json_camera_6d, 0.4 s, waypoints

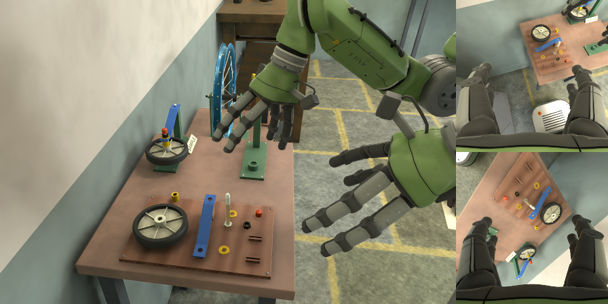R 47 -23 660, -35 83 43, -74 4 -68, 126, tips 18 -74 147, 18 74 147, -18 74 147, -18 -74 147. L 141 62 451, -65 43 63, 44 -47 77, 126, tips 18 74 147, 18 -74 147, -18 -74 147, -18 74 147. Base. Camera 1333, -1 -83 -56
{"right": {"position": [0.047, -0.023, 0.660], "rotation": [0.579, 0.557, -0.596, -0.736, 0.041, -0.676], "gripper": 0.126, "thumb": [0.018, -0.074, 0.147], "index": [0.018, 0.074, 0.147], "middle": [-0.018, 0.074, 0.147], "ring": [-0.018, -0.074, 0.147]}, "left": {"position": [0.141, 0.062, 0.451], "rotation": [-0.624, -0.773, -0.114, 0.440, -0.468, 0.766], "gripper": 0.126, "thumb": [0.018, 0.074, 0.147], "index": [0.018, -0.074, 0.147], "middle": [-0.018, -0.074, 0.147], "ring": [-0.018, 0.074, 0.147]}, "base": [0.000, 0.000, 0.000]}

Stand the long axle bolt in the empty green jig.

{"right": {"position": [0.017, -0.009, 0.657], "rotation": [0.840, 0.487, -0.240, -0.444, 0.361, -0.820], "gripper": 0.126, "thumb": [0.018, -0.074, 0.147], "index": [0.018, 0.074, 0.147], "middle": [-0.018, 0.074, 0.147], "ring": [-0.018, -0.074, 0.147]}, "left": {"position": [0.141, 0.062, 0.451], "rotation": [-0.623, -0.774, -0.115, 0.440, -0.467, 0.767], "gripper": 0.126, "thumb": [0.018, 0.074, 0.147], "index": [0.018, -0.074, 0.147], "middle": [-0.018, -0.074, 0.147], "ring": [-0.018, 0.074, 0.147]}, "base": [0.000, 0.000, 0.000]}
